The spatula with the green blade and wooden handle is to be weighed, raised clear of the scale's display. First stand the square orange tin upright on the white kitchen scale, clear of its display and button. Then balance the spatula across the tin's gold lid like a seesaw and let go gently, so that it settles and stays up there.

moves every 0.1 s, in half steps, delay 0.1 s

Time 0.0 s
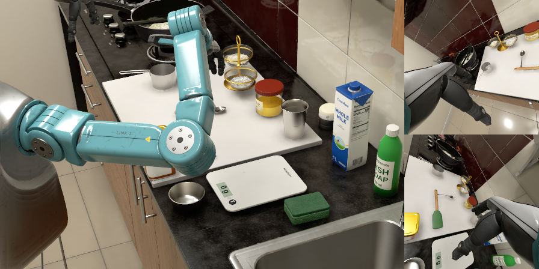C534 R490695603500600500545500589096t515488623i521606624m504606625e479686520 L409686669500600500455500410096t515512623i521394624m504394625e329657664

hold
R491506501500502500500
R479514505498504499500
R463524508495512496500
R451530512492524493500
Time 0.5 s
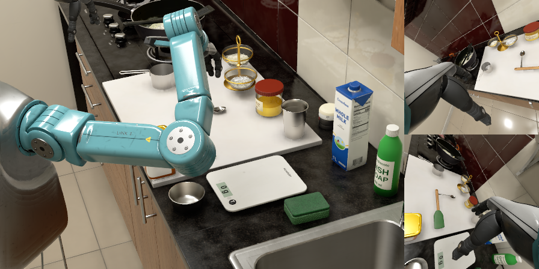C534 R487697603500600499547501588096t515488623i521606624m504606625e479686520 L409686669500600500455500410096t515512623i521394624m504394625e329657664

R447534513489532490500
R447534513489534490500
R447534513488534492500
R448534513490534492500
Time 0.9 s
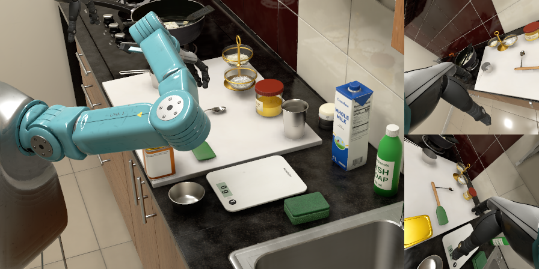C534 R474705606507599488569504573096t515488623i521606624m504606625e475664523 L409686669500600500456500410096t515512623i521394624m504394625e329657664

R448536513491534490500
R448538513491534490500
R453540513488534492500
R455542512488534492500e468448612
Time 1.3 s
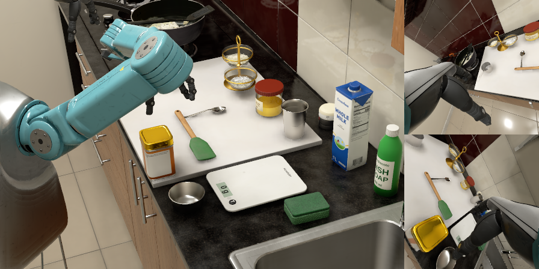C534 R465712608510597479583503556096t515488623i521606624m504606625e469647536 L409686669500600500455500410096t515512623i521394624m504394625e329657664

R460548511491534490500e482480617
R464556511491532490500e494510617
R473554510492524493500e505528593
R485546505496514499500e513538558
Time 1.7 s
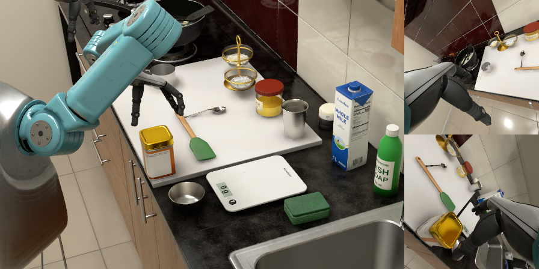C534 R456723610511594469594500534096t515488623i521606624m504606625e464641561 L409686669500600500455500410096t515512623i521394624m504394625e329657664

R494528500e515528522
R498512499e508514507
R500502500500500500500e501504503
R500500500e500502500
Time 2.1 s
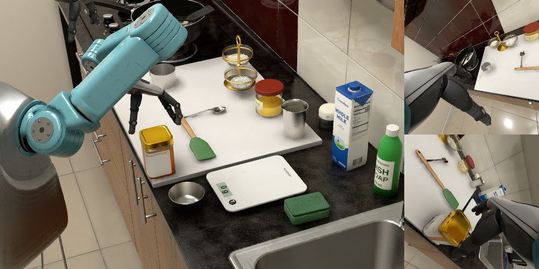C534 R455728610510594468595500530096t515488623i521606624m504606625e466646569 L409686669500600500455500410096t515512623i521394624m504394625e329657664

hold
hold
R500502500
R499514502e509516510
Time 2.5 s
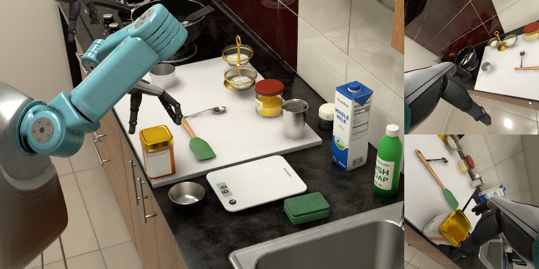C534 R455728610510594467595500530096t515488623i521606624m504606625e466646569 L409686669500600500455500410096t515512623i521394624m504394625e329657664

R499530502e517532517
R500542500e516534521
R500546500e508528524
R500542500e505522523
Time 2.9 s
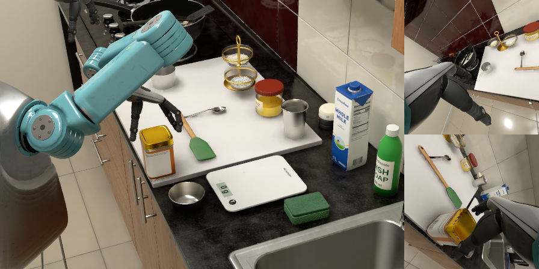C534 R455735610510594467595500530096t515488623i521606624m504606625e469652572 L409686669500600500455500410096t515512623i521394624m504394625e329657664

R498534499e509526516
R500520500e507522509
hold
hold
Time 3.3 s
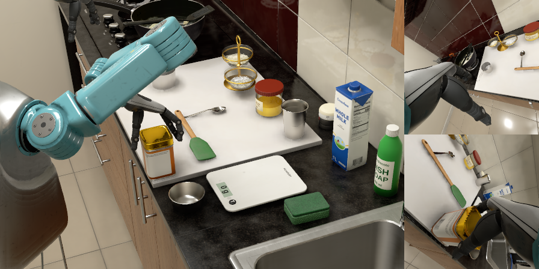C534 R455741610510594467595500530096t515488623i521606624m504606625e470656575 L409686669500600500455500410096t515512623i521394624m504394625e329657664

hold
Rt500505501m500495500
hold
Rm500495500
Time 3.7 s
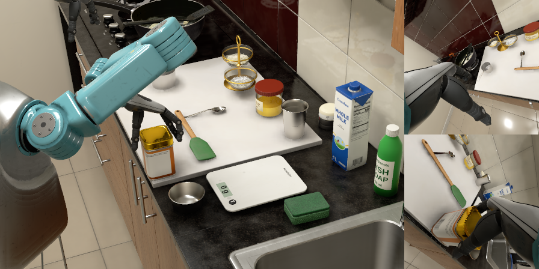C534 R455741610510594467595500530096t515491624i521606624m504604625e471657575 L409686669500600500455500410096t515512623i521394624m504394625e329657664

Rt500506500m500495500
Rt500506500m500495500
Rt500506500m500495500
Rt500506500m500495500
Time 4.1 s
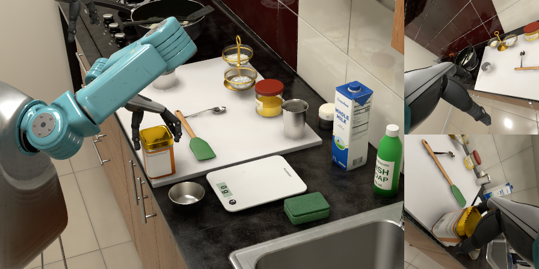C534 R455741610510594467595500530089t515498624i521606624m504597625e471657575 L409686669500600500455500410096t515512623i521394624m504394625e329657664

Rt500506500m500495500
Rt500501500m500495500
Rm500495500
Rt500504500i500499500m499500500
Rt500516500i500493502m500498500
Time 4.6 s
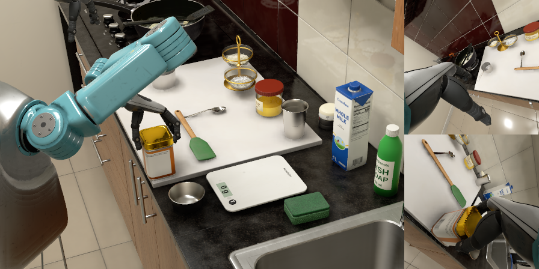C534 R455741610510594467595500530083t516501624i521606624m504592625e471657575 L409686669500600500455500410096t515512623i521394624m504394625e329657664

Rt501526499i500486504m500494500
Rt501529497i499483504m501490499
Rt501527498m500489499
Ri499482504m500490499
Ri500484503
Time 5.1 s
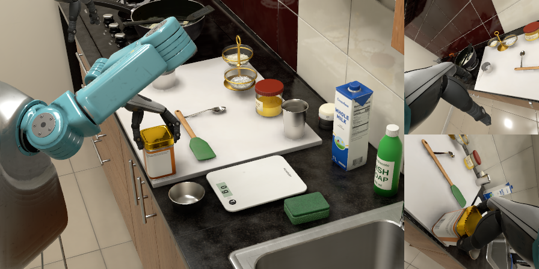C534 R455741610510594468595500530077t516505624i521603625m504591625e471657575 L409686669500600500455500410096t515512623i521394624m504394625e329657664

Rt501528497
hold
R498490499i500488503
R500474500
R516456497
R544440490
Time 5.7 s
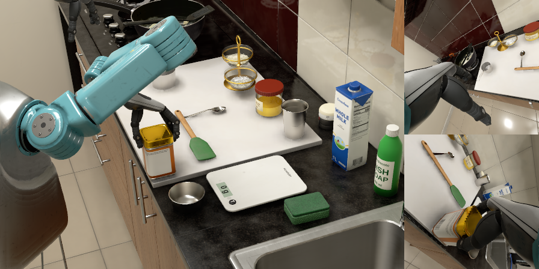C534 R455739610510594467595500530077t516505624i522604625m504591625e470655574 L409686669500600500455500410096t515512623i521394624m504394625e329657664

R573448481
R595474477e534528404
R608494473e534546406
R612500472e525548411
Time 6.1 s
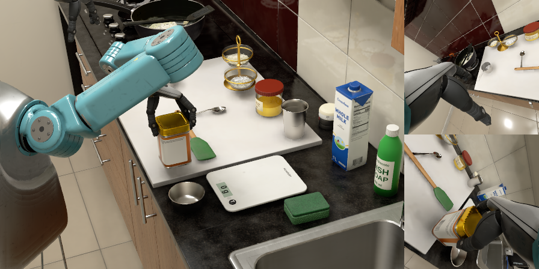C534 R469729607510594468595501530077t515505624i522603625m504591625e475656557 L409686669500600500455500410096t515512623i521394624m504394625e329657664

R610498471e518550419
R609498473e513550428
R611498474e508550441
R611498474
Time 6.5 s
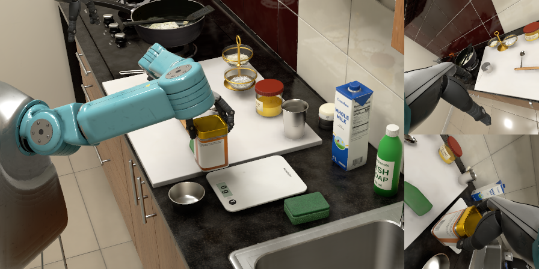C534 R492729601509594467595501530077t515504624i522603625m504591625e480667539 L409686669500600500455500410096t515512623i521394624m504394625e329657664

R609502473
R602510475
R579522482
R544530490
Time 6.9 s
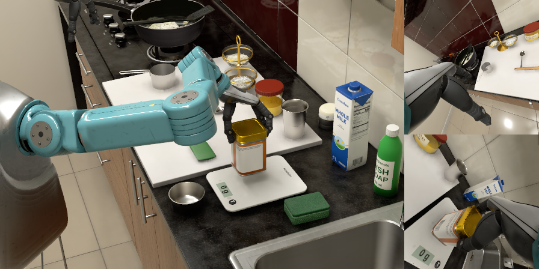C534 R515731595509594467595501530077t515504624i522603625m504591625e481675530 L409686669500600500455500410096t515512623i521394624m504394625e329657664

R515526499
R502512501
hold
hold
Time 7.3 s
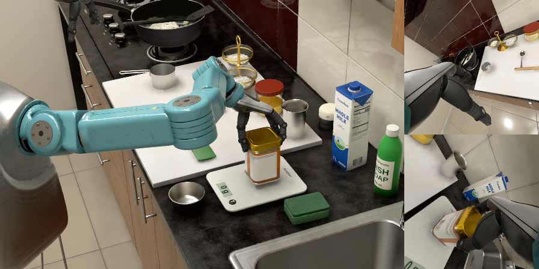C534 R521736593510594467595501530077t515504624i522603625m504591625e481677530 L409686669500600500455500410096t515512623i521394624m504394625e329657664

hold
R499510502
R500520500
R500522500
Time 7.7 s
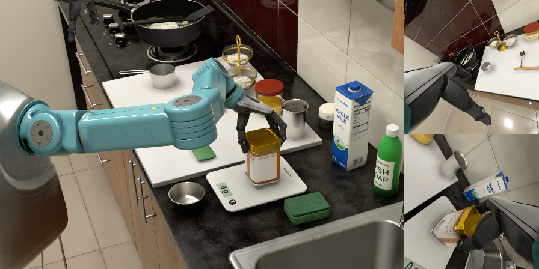C534 R521738593510594467595500530077t515504624i522603625m504591625e481677530 L409686669500600500455500410096t515512623i521394624m504394625e329657664

R500516500
hold
hold
Rt503529497i498485503m500492499
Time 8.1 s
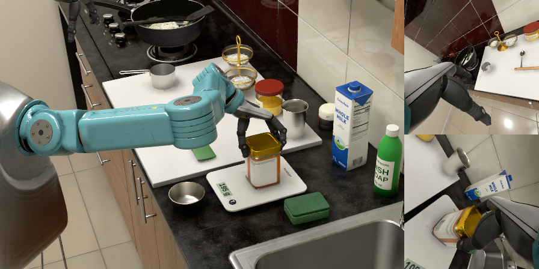C534 R521740593510594468595500530077t515504624i522603625m504591625e481678531 L409686669500600500455500410096t515512623i521394624m504394625e329657664

hold
R500502500t502522499i499489503m500494500
Rt500507500i500498501m500498500
Rt499499500i501502500m501500500
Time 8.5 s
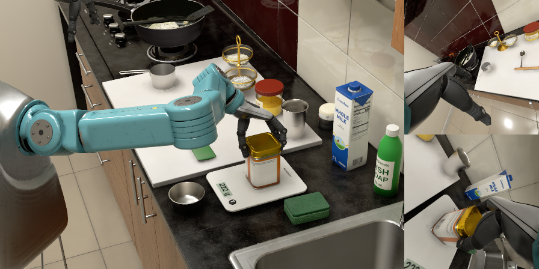C534 R521740593510594468595500530077t516505624i520603625m504591625e481678531 L409686669500600500455500410096t515512623i521394624m504394625e329657664

Rt499498500i501500500m500501500
Rt499498500m500502500
Rt500499500i501500500m500503500
Rt500495500m500507500
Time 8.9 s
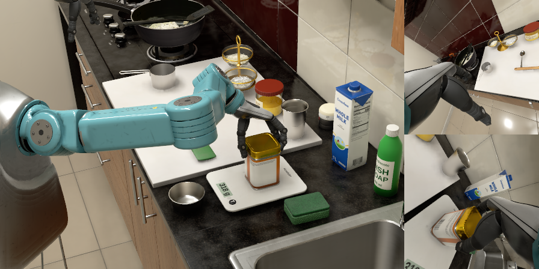C534 R521740593510594468595500530083t515500624i521605625m504593625e481678531 L409686669500600500455500410096t515512623i521394624m504394625e329657664

Rt500490500m500508500
Rt500490500i500501500
Rt500496500i500502499
R500500500t500498500m500504500
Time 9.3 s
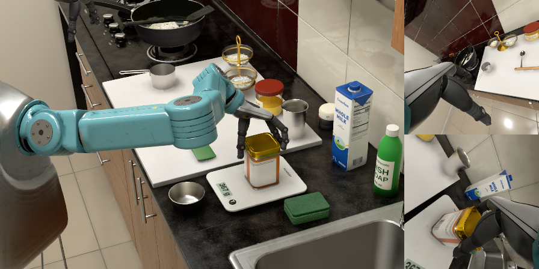C534 R521740593510594467595500530096t515490624i521605624m504601625e481678531 L409686669500600500455500410096t515512623i521394624m504394625e329657664

R500488500t500498500m500505500
R500472500t500498499
R500452500e498500493
R500436500
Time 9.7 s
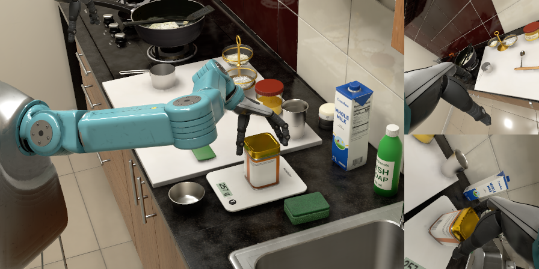C534 R521736593510594467595500530096t515489623i521606624m504606626e481677530 L409686669500600500455500410096t515512623i521394624m504394625e329657664

R500444500
R500462500i500499500
R500482500
hold
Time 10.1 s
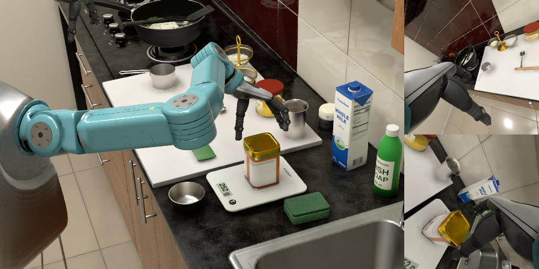C534 R521726593510594468595500530096t515488623i521605624m504606625e480676529 L409686669500600500455500410096t515512623i521394624m504394625e329657664

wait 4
Ri498501500m500491500
Ri496500500m500462491
Ri495500500m501443468
Ri496499500m502452452
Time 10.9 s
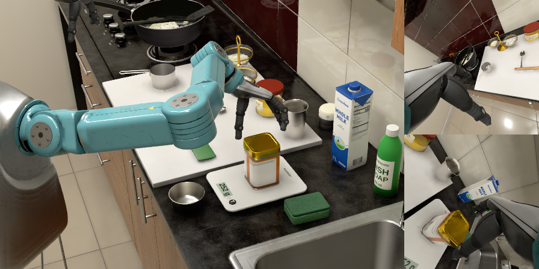C534 R521726593510594467595500530096t515488623i520606624m504591625e480676529 L409686669500600500455500410096t515512623i521394624m504394625e329657664

Rm502476460
Ri499500500m501494480
Rm500499494
Rm500500498
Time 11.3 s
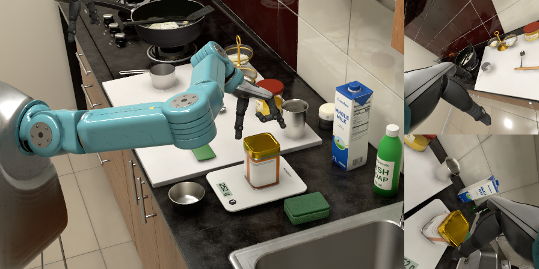C534 R521726593510594467595500530072t515488623i516606624m506543576e480676529 L409686669500600500455500410096t515512623i521394624m504394625e329657664

hold
hold
R491500514t500504501i500499500
R477500528t500513502i499494502
R458500551504500501500t500516501i499489502
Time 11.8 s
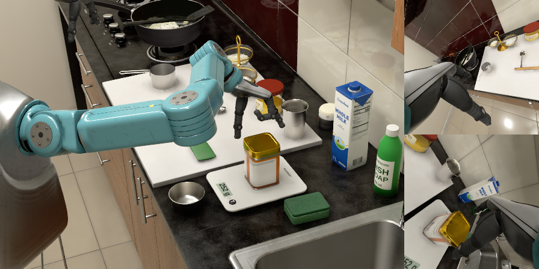C534 R520726595510594468595500530069t515490623i516605624m506543575e480674530 L409686669500600500455500410096t515512623i521394624m504394625e329657664

R442500568509500503500t500515496i500484499
R434504578513500505500t500512489i500488497e497464556
R431506581515500505500t501511483i500491490e497474563
R431512581515500505500t501508487i501490484
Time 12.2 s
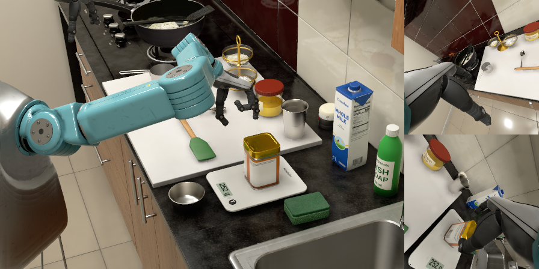C534 R507727610508596474595500530041t515510617i515588623m506543575e480666541 L409686669500600500455500410096t515512623i521394624m504394625e329657664

R431516579517498506500i501489486
R434524578517498506500t500504497i501495492
R434532576515498505500t500504499i500497498
R441540570513500505500t500503499
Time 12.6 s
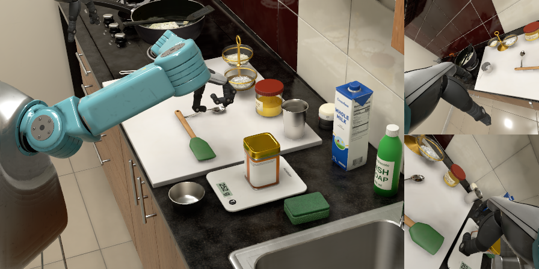C534 R493731628505599485595500531028t516517607i516576608m506543575e478661556 L409686669500600500455500410096t515512623i521394624m504394625e329657664

R449548560513500505500t500506498i501494498m500500498e494516559
R458556551515498505500t500501499i500498499m500500499
R466566543513498505500t501505499i501494498m500500498
R471574532511500504500t500498501i500502501m500500501
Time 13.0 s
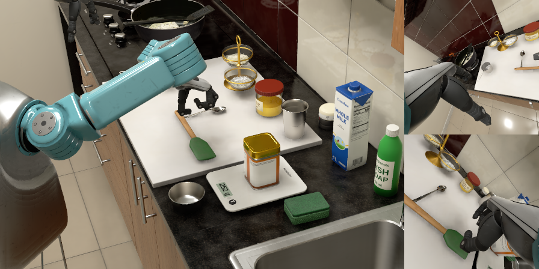C534 R482742641502600494595500531021t516521605i517572606m506543573e476663569 L409686669500600500455500410096t515512623i521394624m504394625e329657664

R479578522509500503500
R490564511
R497544503
R500522500
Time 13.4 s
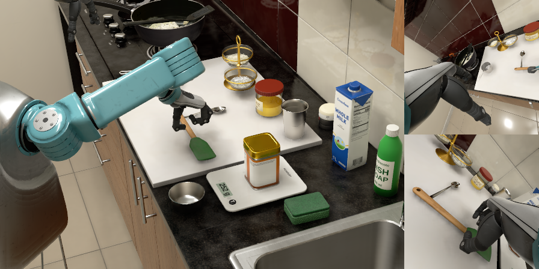C534 R478757645500600499595500531024t516520606i517574607m506543574e475670578 L409686669500600500455500410096t515512623i521394624m504394625e329657664

R500508500
hold
hold
R500510500t500503500i500497500
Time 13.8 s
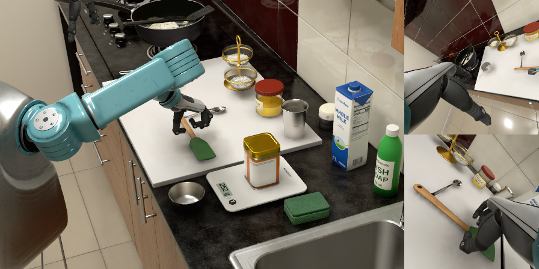C534 R478759645500600499595500531024t516520606i517574607m506543574e475671579 L409686669500600500455500410096t515512623i521394624m504394625e329657664

R500520500t500502500i500498500
R500526500t501506498i501494498m500500498e502518505
R502526501t500501500i500499500m501500500e505522504
R501524498t501505499i501495499m500500499e503516503
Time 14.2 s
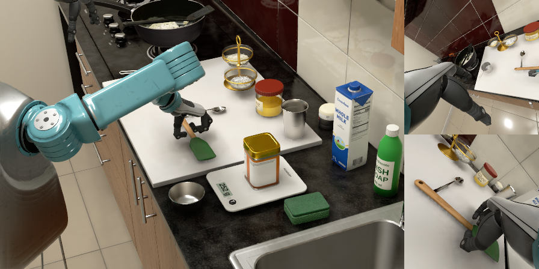C534 R478763645500600499595500532018t517524606i517570606m506544573e475673580 L409686669500600500455500410096t515512623i521394624m504394625e329657664

R500516500t500499501i500501501m500500501
Rt500502500i500497500m499500500
Rt500498501i499502501m500500501
hold
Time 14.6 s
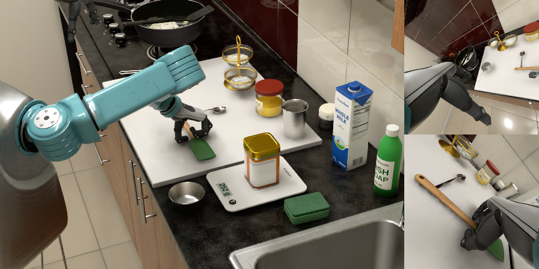C534 R478766645500600499595500531015t517525606i517568607m506543574e475676581 L409686669500600500455500410096t515512623i521394624m504394625e329657664

hold
R500504500i499502501
R500506500t500502500i500498501
Rt500505500i500496501
R500506500500500500500
Rt501504500i501495501
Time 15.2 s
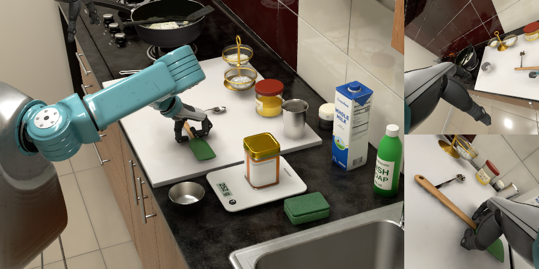C534 R478766645500600500595500531013t517527606i517567607m506543574e475676581 L409686669500600500455500410096t515512623i521394624m504394625e329657664

Ri501495500
hold
Rt500502500i500496500
Rt500503501i500496501
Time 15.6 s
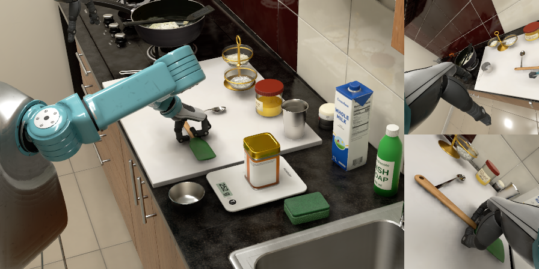C534 R478766645500600500595500531008t517529606i518562607m506543574e475676581 L409686669500600500455500410096t515512623i521394624m504394625e329657664

Ri500496501
Rt500504500i500496501
Rt500500499i500499499
Rt501502498i501497498m500500498
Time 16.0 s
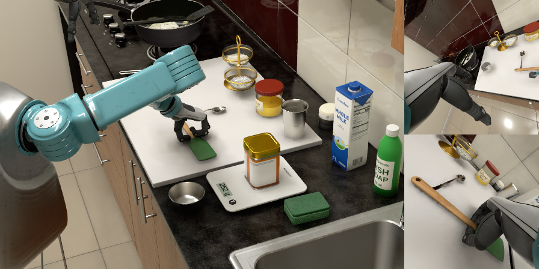C534 R478766645500600500595500531004t517532607i518559608m506543574e475676581 L409686669500600500455500410096t515512623i521394624m504394625e329657664

Rt501505497i501495497m500500497
Rm500500497
Rt501505498i501494498m500500497
Rt500505498m500500497
Rm500500497
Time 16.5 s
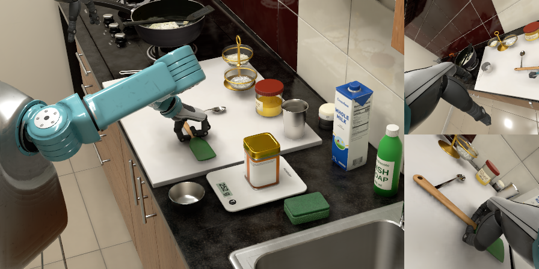C534 R478766645500600500595500531003t518533605i518559607m506544571e475676581 L409686669500600500455500410096t515512623i521394624m504394625e329657664

Rm500500497
hold
R498504499t500504498m500500497
R498490499
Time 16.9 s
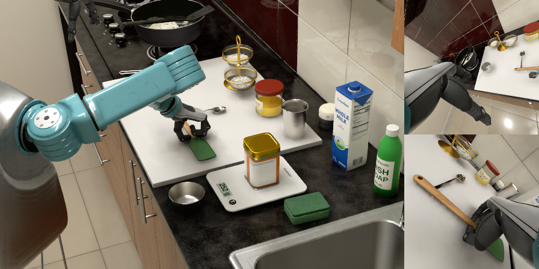C534 R478766645500600500595500531003t518534606i519559607m506544567e475676581 L409686669500600500455500410096t515512623i521394624m504394625e329657664

R498470499m500500497
R500440500
R501418498
R503408497m500501499e502460465
